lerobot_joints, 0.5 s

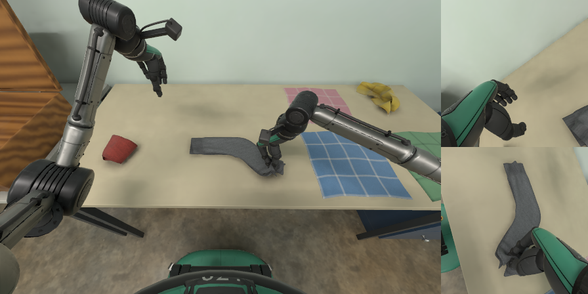R joints 57 51 -62 114 64 -87 19, 409 -165 833, -39 -28 -88, 71 52 -48, 0, tips 14 35 126, 21 48 125, 7 50 125, -13 46 122, -28 49 110. L joints 53 21 -22 102 21 -103 27, 584 182 1005, 0 1 -100, -100 -6 0, 51, tips 15 -14 124, 21 -79 125, 4 -80 125, -12 -80 121, -27 -82 109. Torso joints 240. Base. Head 0 45. Camera 135 0 1284, 61 0 -79, 0 -100 0
{"right_j1.pos": 57.4, "right_j2.pos": 51.2, "right_j3.pos": -62.1, "right_j4.pos": 113.7, "right_j5.pos": 63.8, "right_j6.pos": -86.8, "right_j7.pos": 19.1, "right_grip.pos": 0, "right_thumb_x.pos": 14.4, "right_thumb_y.pos": 35.2, "right_thumb_z.pos": 125.5, "right_index_x.pos": 21.4, "right_index_y.pos": 48.5, "right_index_z.pos": 125.1, "right_middle_x.pos": 6.5, "right_middle_y.pos": 50.3, "right_middle_z.pos": 125.4, "right_ring_x.pos": -12.6, "right_ring_y.pos": 46.5, "right_ring_z.pos": 121.9, "right_little_x.pos": -28.1, "right_little_y.pos": 49.4, "right_little_z.pos": 109.6, "left_j1.pos": 53.5, "left_j2.pos": 21.2, "left_j3.pos": -21.7, "left_j4.pos": 102.3, "left_j5.pos": 21.4, "left_j6.pos": -103.3, "left_j7.pos": 27.2, "left_grip.pos": 53, "left_thumb_x.pos": 15.4, "left_thumb_y.pos": -13.9, "left_thumb_z.pos": 124.3, "left_index_x.pos": 21.0, "left_index_y.pos": -79.3, "left_index_z.pos": 125.1, "left_middle_x.pos": 3.9, "left_middle_y.pos": -79.9, "left_middle_z.pos": 125.3, "left_ring_x.pos": -12.5, "left_ring_y.pos": -79.8, "left_ring_z.pos": 121.4, "left_little_x.pos": -27.3, "left_little_y.pos": -81.8, "left_little_z.pos": 109.4, "t1.pos": 240.2, "forward.pos": 0.0, "left.pos": 0.0, "turn_left.pos": 0.0, "pan.pos": 0.1, "tilt.pos": 45.0}

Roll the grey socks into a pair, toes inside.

{"right_j1.pos": 64.0, "right_j2.pos": 39.7, "right_j3.pos": -65.4, "right_j4.pos": 100.3, "right_j5.pos": 67.2, "right_j6.pos": -100.4, "right_j7.pos": 17.9, "right_grip.pos": 0, "right_thumb_x.pos": 21.7, "right_thumb_y.pos": 84.6, "right_thumb_z.pos": 96.1, "right_index_x.pos": 17.7, "right_index_y.pos": 23.1, "right_index_z.pos": 110.9, "right_middle_x.pos": 4.8, "right_middle_y.pos": 37.3, "right_middle_z.pos": 117.8, "right_ring_x.pos": -12.6, "right_ring_y.pos": 46.4, "right_ring_z.pos": 121.8, "right_little_x.pos": -28.0, "right_little_y.pos": 49.3, "right_little_z.pos": 109.6, "left_j1.pos": 53.5, "left_j2.pos": 21.2, "left_j3.pos": -21.7, "left_j4.pos": 102.3, "left_j5.pos": 21.4, "left_j6.pos": -103.4, "left_j7.pos": 27.2, "left_grip.pos": 53, "left_thumb_x.pos": 15.2, "left_thumb_y.pos": -13.5, "left_thumb_z.pos": 124.4, "left_index_x.pos": 21.1, "left_index_y.pos": -79.8, "left_index_z.pos": 125.4, "left_middle_x.pos": 4.0, "left_middle_y.pos": -80.6, "left_middle_z.pos": 124.9, "left_ring_x.pos": -12.5, "left_ring_y.pos": -79.8, "left_ring_z.pos": 121.4, "left_little_x.pos": -27.2, "left_little_y.pos": -82.0, "left_little_z.pos": 109.3, "t1.pos": 240.2, "forward.pos": 0.0, "left.pos": -0.1, "turn_left.pos": 0.0, "pan.pos": 0.1, "tilt.pos": 45.0}
